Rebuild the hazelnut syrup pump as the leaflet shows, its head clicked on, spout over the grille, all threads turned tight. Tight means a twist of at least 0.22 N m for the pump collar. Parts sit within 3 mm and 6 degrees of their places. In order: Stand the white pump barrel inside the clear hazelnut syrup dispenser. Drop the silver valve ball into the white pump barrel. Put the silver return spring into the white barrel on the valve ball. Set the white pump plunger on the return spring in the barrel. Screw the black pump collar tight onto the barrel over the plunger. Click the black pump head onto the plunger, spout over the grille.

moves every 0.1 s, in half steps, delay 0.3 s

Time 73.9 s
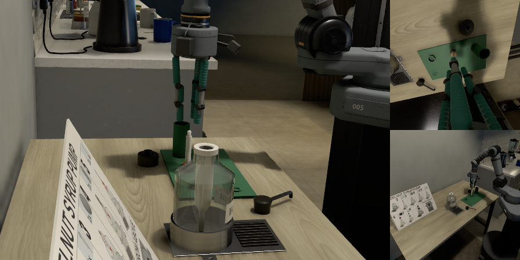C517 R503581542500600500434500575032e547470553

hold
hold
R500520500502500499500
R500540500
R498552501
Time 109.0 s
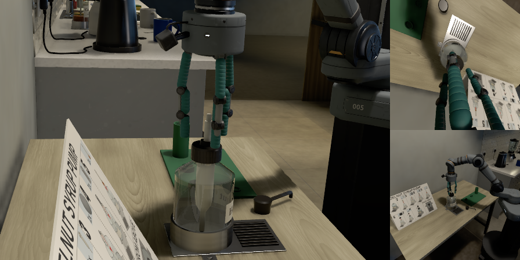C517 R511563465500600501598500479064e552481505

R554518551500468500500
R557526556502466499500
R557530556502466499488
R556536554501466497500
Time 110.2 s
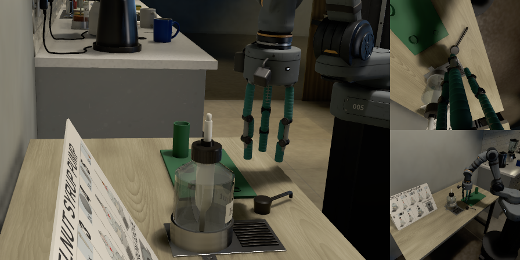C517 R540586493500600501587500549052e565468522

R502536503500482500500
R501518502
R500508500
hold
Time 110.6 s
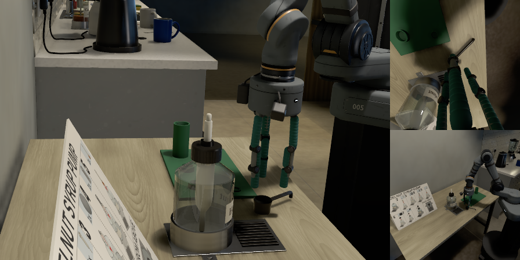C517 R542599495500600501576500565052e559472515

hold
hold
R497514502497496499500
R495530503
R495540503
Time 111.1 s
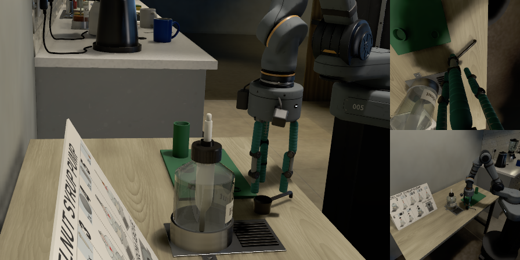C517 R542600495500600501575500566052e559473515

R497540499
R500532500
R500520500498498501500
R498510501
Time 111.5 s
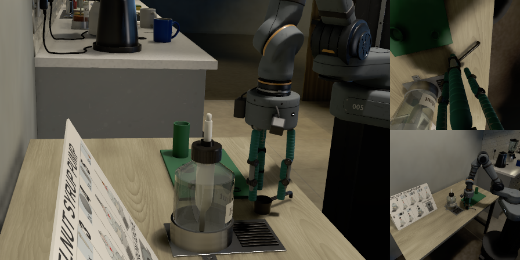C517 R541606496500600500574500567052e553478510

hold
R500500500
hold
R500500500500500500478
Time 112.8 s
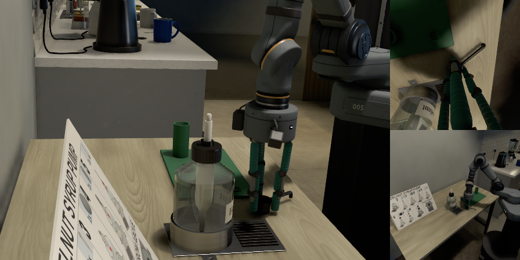C517 R541610496500600499574501568036e551480509

R499446498500506500500
R498424497500510500500
R496408493502516499500
R491402489502518499500
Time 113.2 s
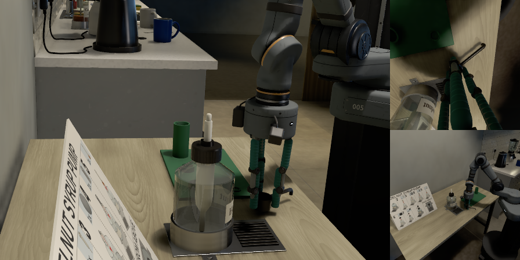C517 R541606496500600499574501567036e555475513

R485400484502518499500
R479402478502520499500
R472408471502520499500
R466412462502518499500
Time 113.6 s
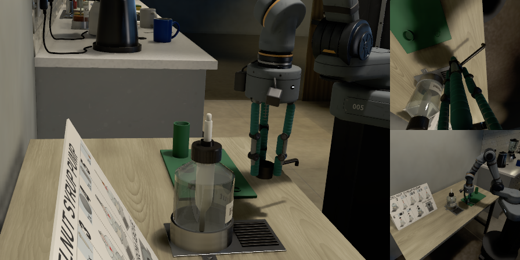C517 R539585494499600499582501558036e567467525

R459420455500518500500
R451430446500520500500
R442442439500520500500
R436450434500520500500
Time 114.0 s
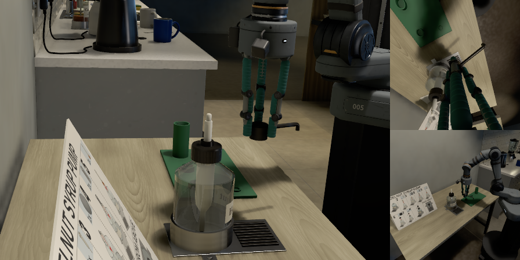C517 R533565487500600499589501545036e569466526

R436458434500518500500
R439466437498518501500
R451478449499516503500
R466494465499514503500
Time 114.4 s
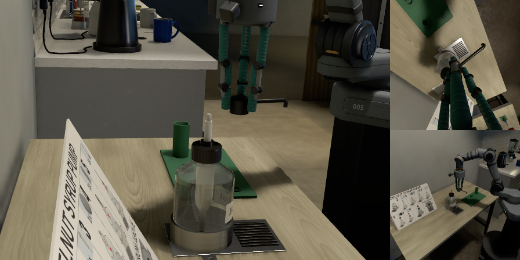C517 R521552475500600500595500531036e559472515

R480502480498508501500
R489502490
hold
hold
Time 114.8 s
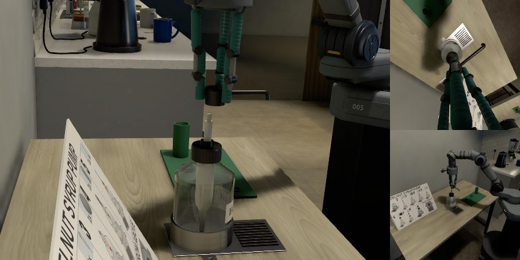C517 R512548465500600500598500520036e552480507

hold
R499508498
R501514497501500502500
R502520499
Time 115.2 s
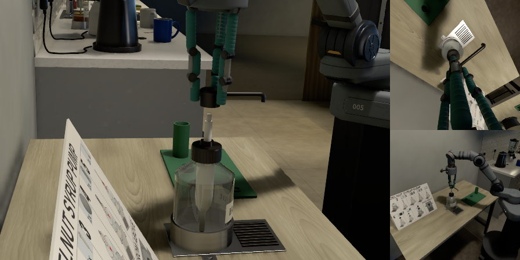C517 R511548465500600499598501520036e552480506

R502520499
R500520500
R500522500
R500524500
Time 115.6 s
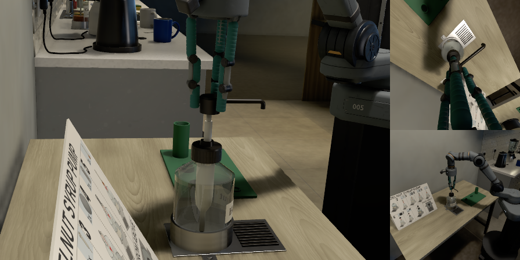C517 R511552464499600500598501520036e553480506

R500524500
hold
hold
R500502500
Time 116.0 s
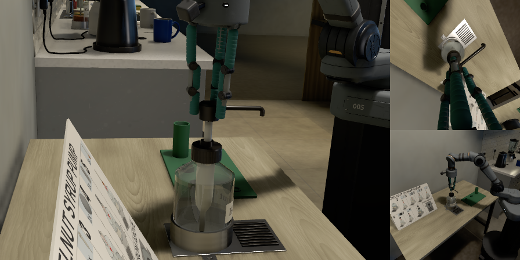C517 R511555464498600499598502520036e553479506

R500490500
R500478500
R502470499
R500478500
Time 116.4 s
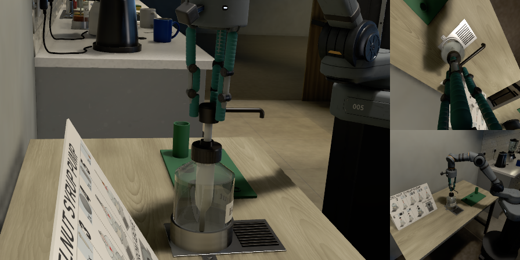C517 R511554464499600500598501520036e553480506

R500488500
hold
R500498500
hold
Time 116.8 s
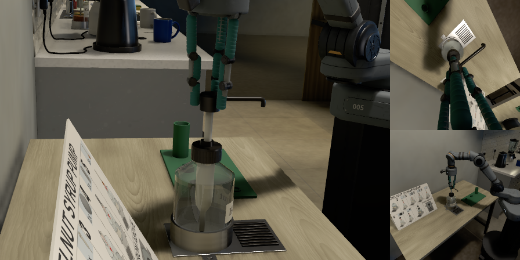C517 R511550464499600500598501520036e553480506

hold
R500510500
R500522500
R500526500
R500520500
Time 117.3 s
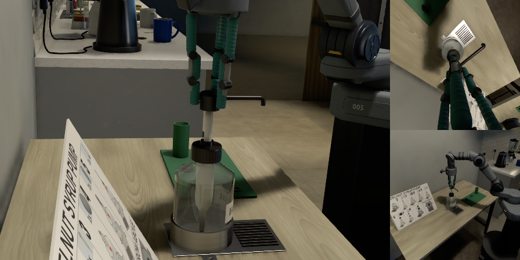C517 R511550464499600500598501520036e552480506

R501512502
R501504502500500500516
hold
hold
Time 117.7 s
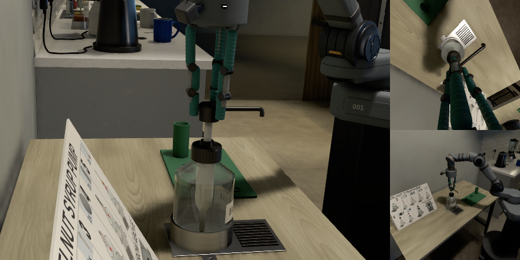C517 R511555464499600500598501520036e553480506

hold
hold
hold
R500496500
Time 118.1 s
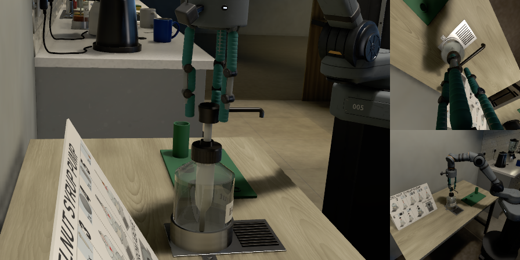C517 R511555465499600500598501520052e553480506

R499480498
R500458500
R506436506
R514422515
R532426532
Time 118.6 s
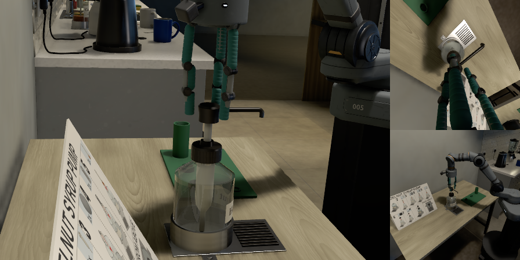C517 R511552464499600500598501520052e553480506

R546442546e533462545
R545462545e532466546
R530480533
R517494515
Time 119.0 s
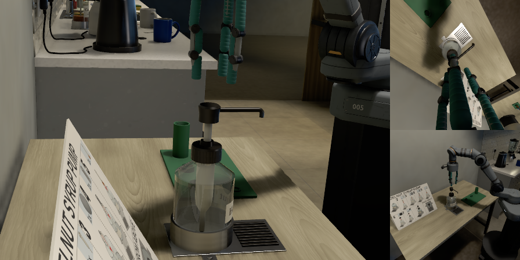C517 R516536469498600499598502520052e558474512

hold
hold
hold
hold
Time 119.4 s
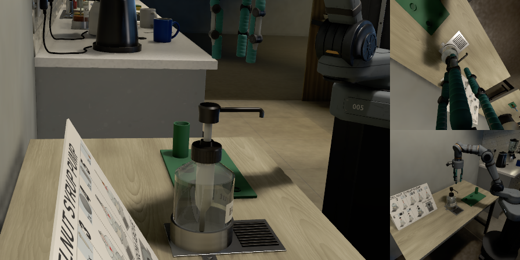C517 R521532475498600499598502520052e562471517

hold
hold
hold
hold
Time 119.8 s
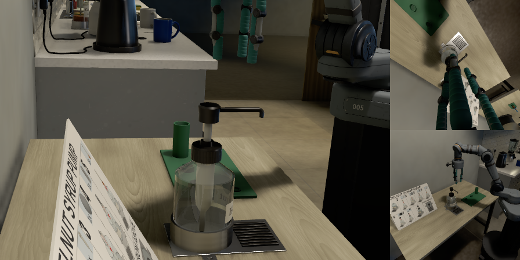C517 R521532475499600500598501520052e561471516

hold
hold
hold
hold
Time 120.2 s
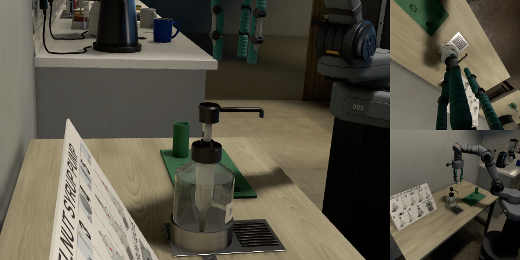C517 R521532475499600500598501520052e561471516

hold
hold
hold
hold
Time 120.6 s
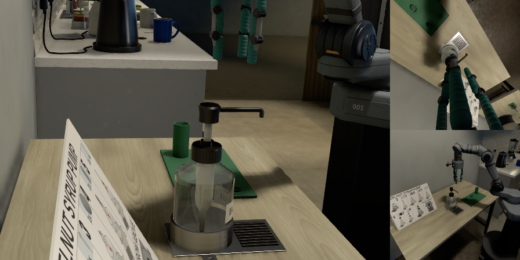C517 R521532475499600500598501520052e561471516

done
